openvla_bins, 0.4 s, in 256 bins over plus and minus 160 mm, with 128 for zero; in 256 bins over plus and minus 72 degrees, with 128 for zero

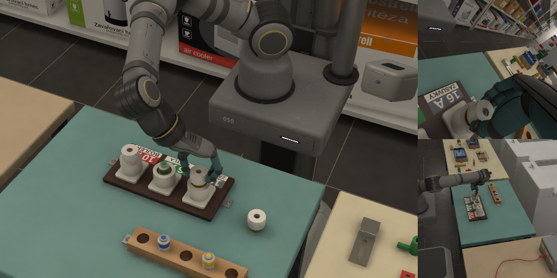R -19 67 1152, -1 72 69, 99 11 -10, 26, tips 13 19 105, 18 58 105, 4 57 105. Base. Camera 1775, 0 -72 -69

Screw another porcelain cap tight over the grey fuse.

128 128 128 128 185 183 37 128 128 128 128 128 128 128 128 128 128 128 128
